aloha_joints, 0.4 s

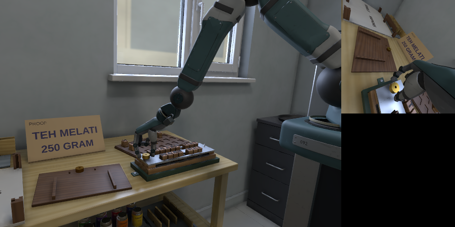R joints 56 39 118 -14 0, 369 -430 69, 0 0 -100, 56 -83 0, 9, tips -2 29 125, 31 62 125, 6 45 70. Torso joints 626. Base. Camera 724 212 365, -56 -80 -20, -82 57 5
[0.977, 0.683, 2.058, -0.247, 0.000, 0.10, -0.002, 0.029, 0.125, 0.031, 0.062, 0.125, 0.006, 0.045, 0.070, 0.626, 0.000, 0.000, 0.000]

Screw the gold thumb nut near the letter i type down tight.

[0.977, 0.683, 2.058, -0.247, -0.001, 0.00, 0.010, 0.040, 0.124, 0.025, 0.049, 0.122, 0.006, 0.045, 0.069, 0.626, 0.000, 0.000, 0.000]
